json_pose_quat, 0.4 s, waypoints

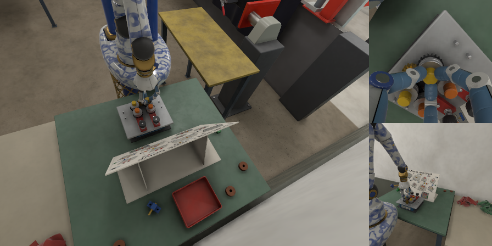R 338 -22 103, 1 -1 -100, 97 24 1, 13, tips 0 -14 145, 12 8 145, -13 8 145. Base. Camera 823 -149 725, -42 31 -85, 42 90 12
{"arm": {"position": [0.338, -0.022, 0.103], "rotation": [0.007, 0.616, 0.788, 0.001], "gripper": 0.013, "thumb": [0.000, -0.014, 0.145], "index": [0.012, 0.008, 0.145], "middle": [-0.013, 0.008, 0.145]}, "base": [0.000, 0.000, 0.000]}

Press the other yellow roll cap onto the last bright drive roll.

{"arm": {"position": [0.338, -0.021, 0.107], "rotation": [0.010, 0.616, 0.788, 0.000], "gripper": 0.000, "thumb": [0.000, -0.015, 0.145], "index": [0.011, 0.008, 0.145], "middle": [-0.012, 0.008, 0.146]}}
